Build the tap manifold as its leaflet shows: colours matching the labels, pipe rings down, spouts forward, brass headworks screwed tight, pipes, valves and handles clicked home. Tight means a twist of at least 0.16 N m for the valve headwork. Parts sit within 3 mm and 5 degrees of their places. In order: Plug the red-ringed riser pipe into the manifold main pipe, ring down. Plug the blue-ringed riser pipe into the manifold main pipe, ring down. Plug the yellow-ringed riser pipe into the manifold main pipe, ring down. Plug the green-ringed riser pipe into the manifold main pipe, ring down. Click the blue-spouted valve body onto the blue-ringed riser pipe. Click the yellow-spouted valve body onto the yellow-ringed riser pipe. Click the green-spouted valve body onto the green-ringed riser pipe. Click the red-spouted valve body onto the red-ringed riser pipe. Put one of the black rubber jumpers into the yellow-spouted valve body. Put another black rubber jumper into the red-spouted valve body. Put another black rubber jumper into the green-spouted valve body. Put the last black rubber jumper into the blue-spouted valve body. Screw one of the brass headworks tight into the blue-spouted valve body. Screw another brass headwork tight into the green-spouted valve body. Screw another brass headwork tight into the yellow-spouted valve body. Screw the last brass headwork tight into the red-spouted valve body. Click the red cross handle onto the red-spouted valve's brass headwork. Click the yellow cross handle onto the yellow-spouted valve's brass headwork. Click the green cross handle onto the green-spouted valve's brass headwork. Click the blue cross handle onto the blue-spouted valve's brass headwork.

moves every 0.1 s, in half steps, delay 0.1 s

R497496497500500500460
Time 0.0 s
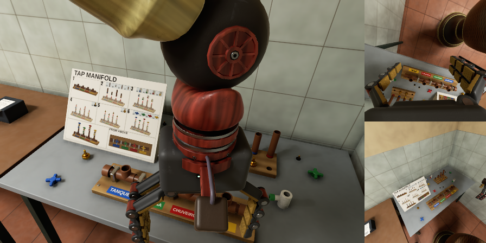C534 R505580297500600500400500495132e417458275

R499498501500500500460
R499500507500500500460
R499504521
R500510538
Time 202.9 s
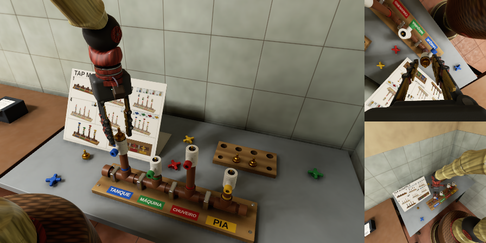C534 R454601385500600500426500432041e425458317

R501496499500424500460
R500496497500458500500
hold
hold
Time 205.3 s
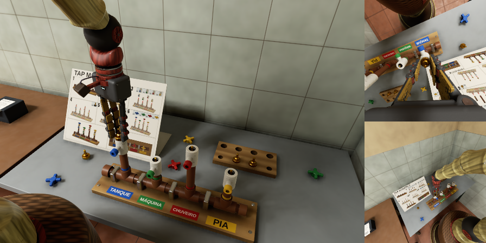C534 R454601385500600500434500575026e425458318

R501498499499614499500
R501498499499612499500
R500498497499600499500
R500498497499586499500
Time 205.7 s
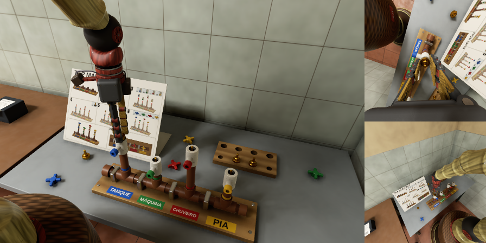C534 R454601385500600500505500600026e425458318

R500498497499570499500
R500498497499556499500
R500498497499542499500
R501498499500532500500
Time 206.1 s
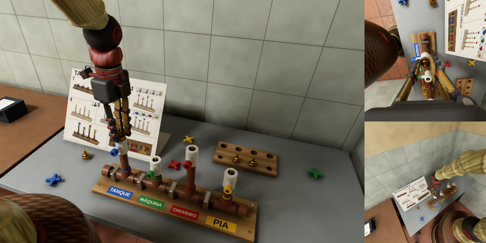C534 R454601385500600500545500589026e425458317

R501498499500518500500
R500498497500508500500
hold
hold
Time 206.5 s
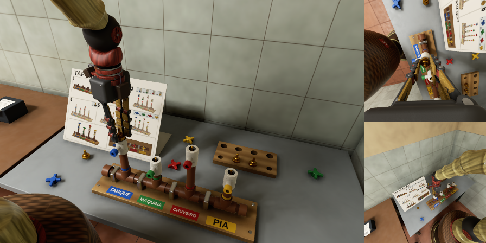C534 R454601385500600500552500585026e425458317

hold
R501498499500502500515
hold
hold
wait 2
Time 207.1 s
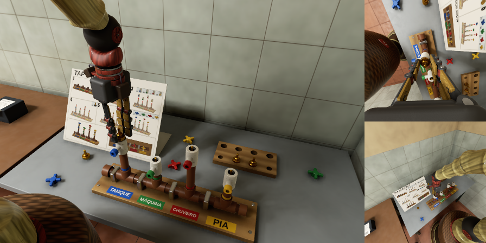C534 R454601385500600500553500585038e425458318

hold
hold
hold
R500492497
R500484497
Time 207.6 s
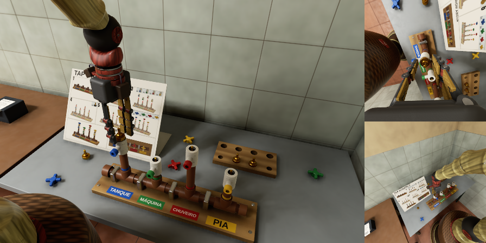C534 R454601385500600500553500585042e425458317

R500466497
R499450499500500500506
R497432500500496500500
R492430503500490500500
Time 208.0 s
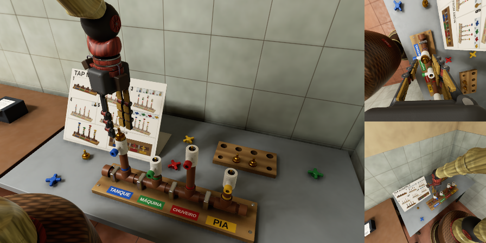C534 R454592385500600500552500585042e422456311

R475460515499476501500
R455498529499464501500
R442536539499452501500
R437558542500442500500
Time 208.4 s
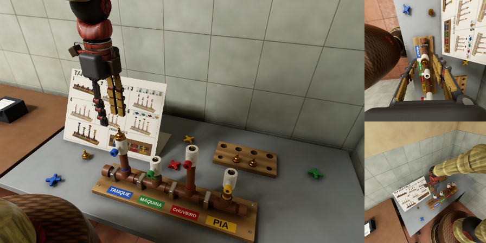C534 R446590390500600500531500595048e421456313

R432572541500436500500
R431574543501434501500
R428574543501434501500
R430576544503434503500
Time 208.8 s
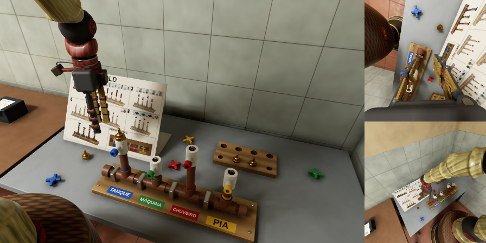C534 R432605400501600499485501599048e421461329

R430576544503432503500
R431578543503432503500
R432576541501434501500
R437574540501440501500
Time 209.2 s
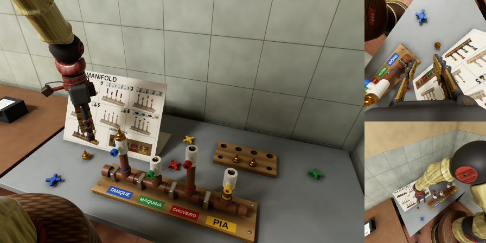C534 R418621409501600499441501581047e417469346

R445568536503456503500
R453562530503472503500
R471550517
R486538506501496501500
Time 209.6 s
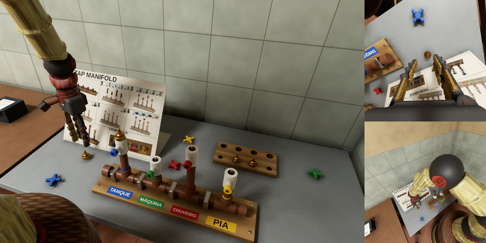C534 R408634416501600499425501566048e412478358

R497522500
R501510499
R503504497
hold
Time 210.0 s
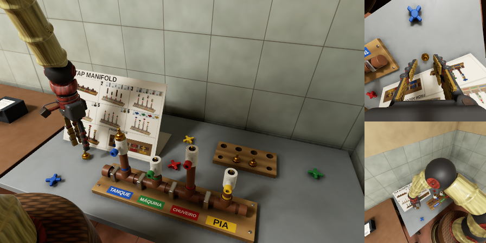C534 R407638416501600500424501565048e411480360

hold
hold
R503504500
R503512500501500501493
R501526499
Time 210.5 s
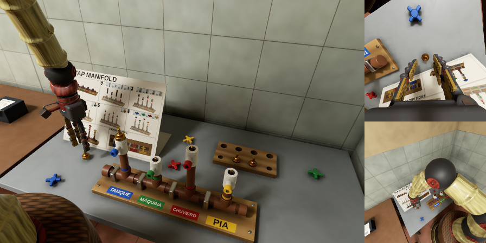C534 R407639416500600500424500565048e411481361

R501536499
R503542497
R501540499500500500500
R501528499
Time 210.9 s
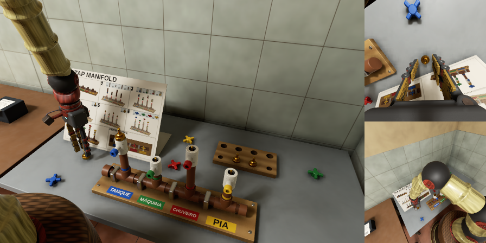C534 R407647416500600500424500565041e411487367

R501516499
R503506497
hold
hold
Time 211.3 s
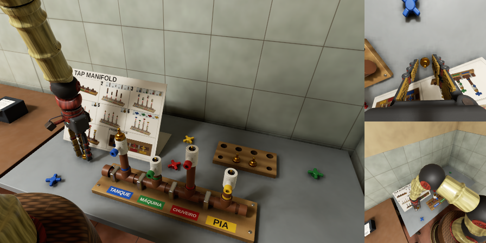C534 R407651416500600500424500565041e411489368

R501496499500500500460
hold
hold
hold
hold
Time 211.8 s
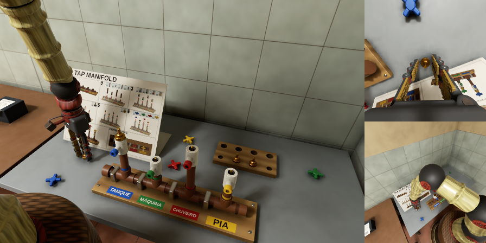C534 R407651416500600500424500565032e411489368

hold
hold
hold
hold
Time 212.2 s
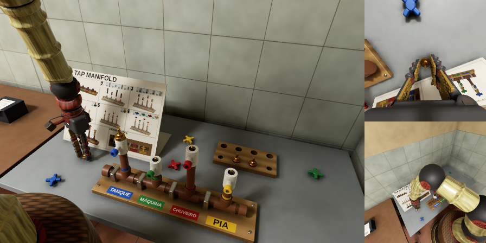C534 R407651416500600500424500565028e411489368

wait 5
R503496497
hold
hold
hold
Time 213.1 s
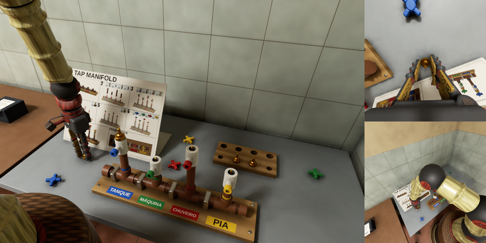C534 R407651416500600500424500565027e411488368

R501492499
R501484499
R507466498500498500500
R514450497500494500500
R538436497501484501500
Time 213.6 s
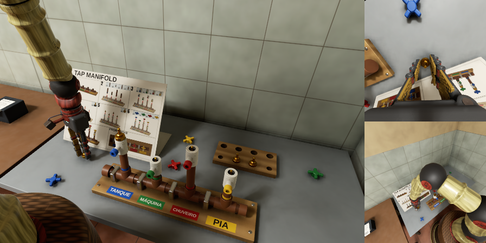C534 R408647416500600500424500565027e412484364

R563434493500474500500
R587440493500462500500
R597448492499456499500
R602452493499452499500
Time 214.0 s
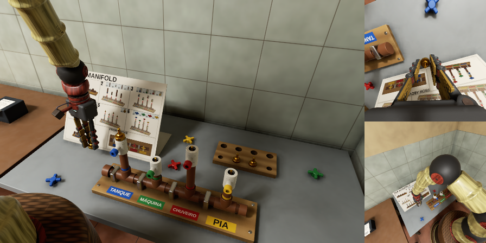C534 R421634415499600501412499547027e421477356

R603452491499452499500
R603452491499452499500
R604454487499452499500
R601454482500450497500
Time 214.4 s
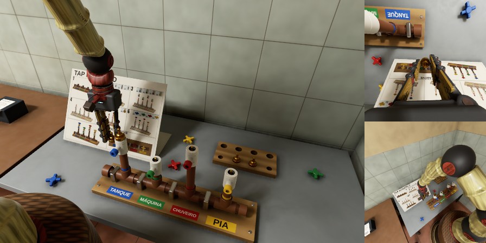C534 R442625413499600500401499515027e430472350

R598454473500450497500
R590452458500452497500
R584450444499452499500
R571450429499452499500
